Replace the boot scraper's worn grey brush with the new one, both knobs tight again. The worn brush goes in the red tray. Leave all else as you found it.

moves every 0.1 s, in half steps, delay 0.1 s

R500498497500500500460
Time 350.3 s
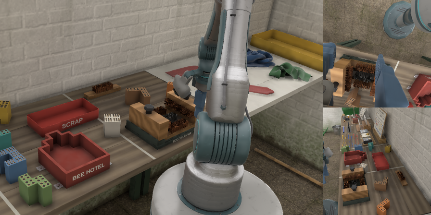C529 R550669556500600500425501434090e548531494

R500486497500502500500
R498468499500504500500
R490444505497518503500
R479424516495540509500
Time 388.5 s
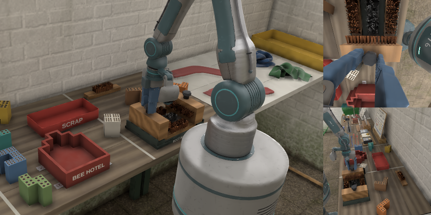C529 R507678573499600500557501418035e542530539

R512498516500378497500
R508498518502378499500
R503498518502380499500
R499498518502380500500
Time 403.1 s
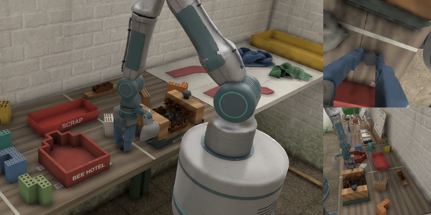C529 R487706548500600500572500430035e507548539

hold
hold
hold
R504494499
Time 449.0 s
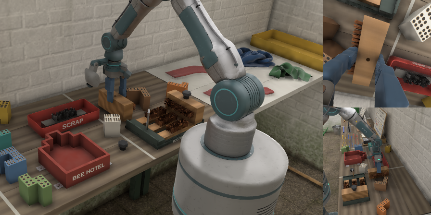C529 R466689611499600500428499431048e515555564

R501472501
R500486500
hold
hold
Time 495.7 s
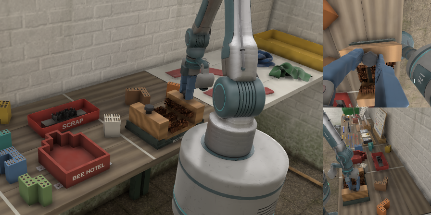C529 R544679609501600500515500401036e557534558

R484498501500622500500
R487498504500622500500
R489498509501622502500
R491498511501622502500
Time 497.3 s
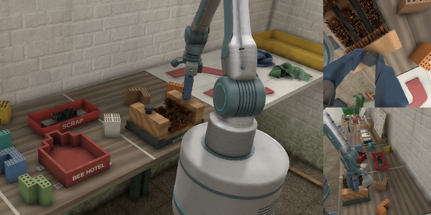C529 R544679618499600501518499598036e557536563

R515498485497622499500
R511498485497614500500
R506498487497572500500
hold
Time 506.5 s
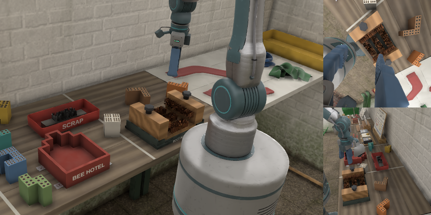C529 R525643595500600500512500599070e562524526

done
